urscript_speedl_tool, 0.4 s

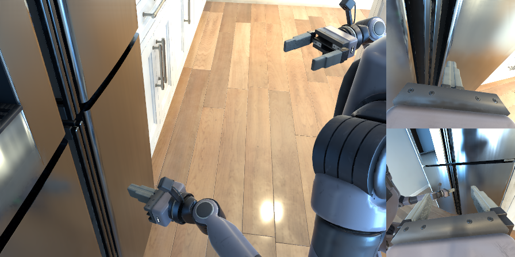R 263 377 759, -90 10 -42, -43 0 91, 94. L -139 639 557, -84 20 51, 51 -6 86, 0. Camera 1275, 0 62 78, 100 0 0

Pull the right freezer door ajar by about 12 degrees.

speedl(in_tool([0.000, 0.000, 0.000, 0.00, 0.00, 0.00]), a=5) # right
rq_move(0) # right
speedl(in_tool([-0.021, -0.016, 0.031, 0.47, -0.46, -0.08]), a=5) # left
rq_move(254) # left
